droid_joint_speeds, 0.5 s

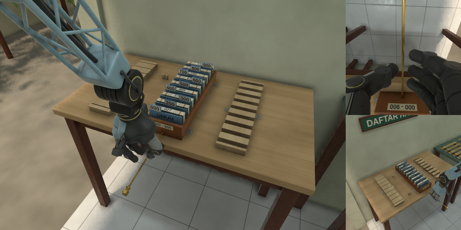R joints 26 38 18 114 -23 20 -89, 697 -116 57, 19 2 -98, -12 99 0, 16, tips 0 -21 176, 30 18 178, 0 18 178, -30 18 178. Torso joints 496. Base. Camera 331 -456 613, 65 41 -64, 52 -85 -2

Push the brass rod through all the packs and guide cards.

[0.16, -0.19, 0.00, 0.41, -0.03, -0.02, -0.07, 0.90, 0.000, 0.000, 0.000, 0.000, 0.000, 0.000, 0.000, 0.000, 0.000, 0.000, 0.000, 0.000, 0.000, 0.000, 0.000, 0.000]
